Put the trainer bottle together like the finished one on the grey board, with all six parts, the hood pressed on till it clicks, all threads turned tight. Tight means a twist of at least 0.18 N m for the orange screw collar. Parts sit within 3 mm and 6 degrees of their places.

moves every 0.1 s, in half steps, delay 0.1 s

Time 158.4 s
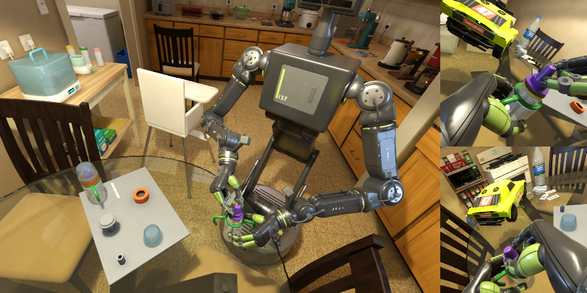C539 R520637344548561438421500439009t515529624i515561626m506545563r490542556l478542551e501634460 L524658344416542534538501592053t516487624i521419626m504419625r488422622l472424609e648631365

R499506502
hold
hold
Rt501511497i502489496
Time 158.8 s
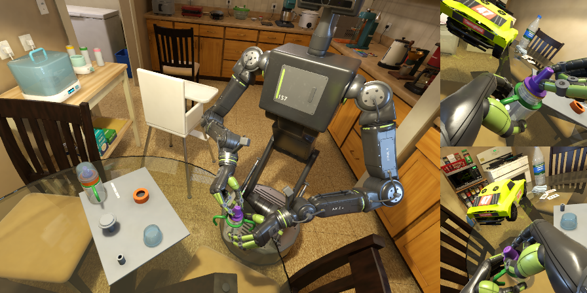C539 R520638344548561437421500439009t515529624i515561626m506545563r490542556l478542551e501634460 L524658344416542534538501592053t516487624i521419626m504419625r488422622l472424609e648631365

R501498503t500503499i500497499
Rt500499500i500501500
R498496504t500497500i500503500
R489486515t500495500i500506500m500500501r500500501
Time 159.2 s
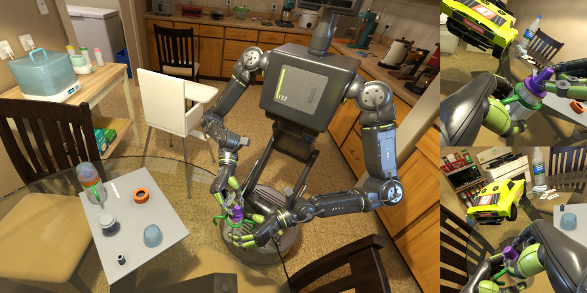C539 R520638344548561438421500439011t515527624i515562626m506545563r490542556l478542551e501634460 L524658344416542534538501592053t516487624i521419626m504419625r488422622l472424609e648631365

R477474527501498503500t500482500i500521499m500501504r500498503l500500503
R456474538505494509500t500473500i500530500m500499504r500498506l501498505
R437482541507488514500t500475500i500528500m500498508r500499504l501497506
R427496534509482519500m500498507r500500503l500499503
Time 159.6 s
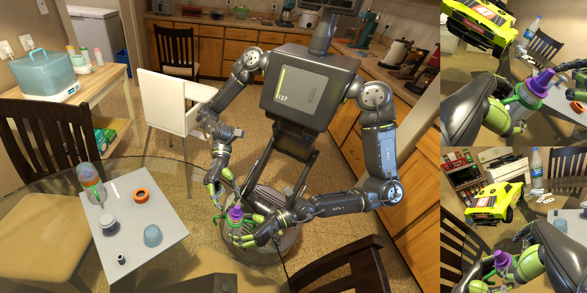C539 R512633351547565441423498437044t515507625i515587626m506545567r490540561l479541555e495631464 L524658344416542534538501592053t516487624i521419626m504419625r488422622l472424609e648631365

R423510528512478523500m500500506r500500502l500500502e429436533
R424514526514476523500i500501500r500500502l500500502
R422514525514478523500r500500502
R424514524512478523500m500500501r500500502
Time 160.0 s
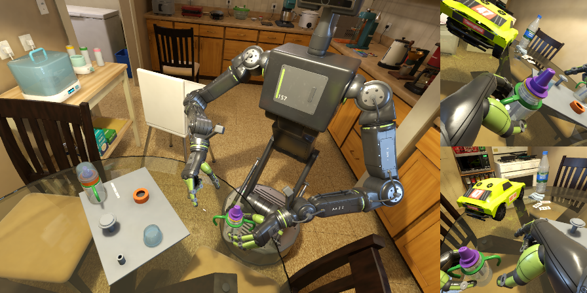C539 R495636357544578455435493424059t515497624i515597626m506544574r490540563l479540558e481618472 L524658344416542534538501592053t516487624i521419626m504419625r488422622l472424609e648631365

R424516524511478524500r500500502l500500501
R423514524513478525500r500500502
R423514524513478525500l500499501
R424514524513478525500
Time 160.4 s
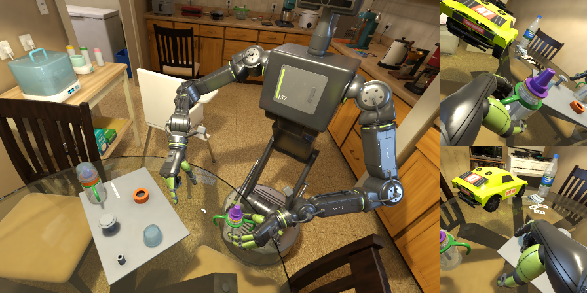C539 R477640363535588470450490414059t515497624i515597626m506544574r490540566l478540559e473608475 L524658344416542534538501593053t516487624i521419626m504419625r488422622l472424609e648631365

R424516524513478525500
R424516526513478525500
R424516524512478523500
R424516524513478525500
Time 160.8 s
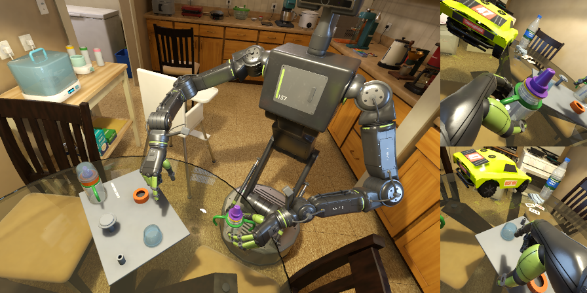C539 R460644369523596484467492406059t515497624i515597626m506544574r490540566l478539560e470602475 L524658344416542534538501593053t516487624i521419626m504419625r488422622l472424609e648631365

R427514523513478525500
R430514522511478524500
R434512522510480522500 Lt498474495i500515498m500508499r500504499
R448510519510484517500
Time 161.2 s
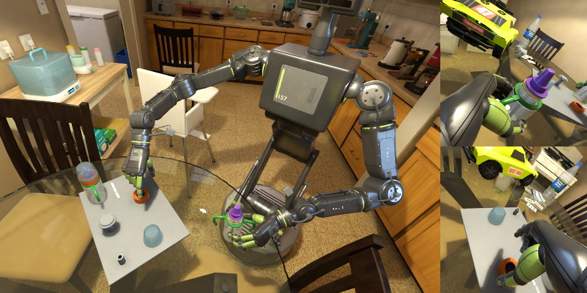C539 R443648375508600496484497401059t515497624i515597626m506544574r490540566l478539560e469599471 L524658344416542534538501593053t516487624i521419626m504419625r488422622l472424609e648631365

R464506513507490514500
R482502506503494508500
hold
hold
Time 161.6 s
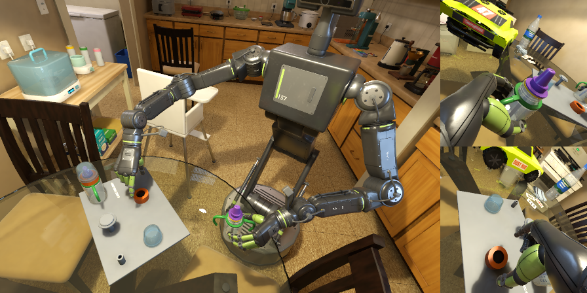C539 R435649377500600500492500400059t515497624i515597626m506544574r490540566l478539560e468598469 L524658344416542534538500593053t516487624i522419626m504419625r488422621l472424609e648631365

hold
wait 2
R504498500
hold
hold
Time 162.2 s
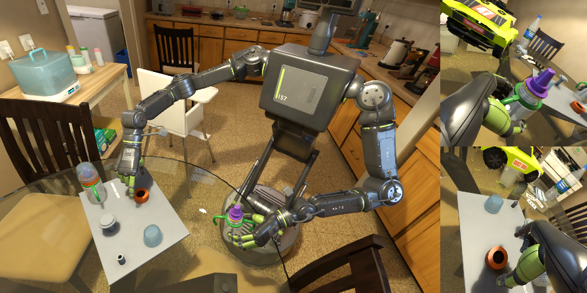C539 R436649377500600500492500400059t515497624i515597626m506544574r490540566l478539560e468598469 L524658344416542534538500593053t516487624i522419626m504419625r488422621l472424609e648631365

hold
Rm500500501
Rt500498500i502503500m499501511
Rt500495499i505506499m498513533
Rt500493499i507507499m499541547
Rt500493499i506506499m501554539
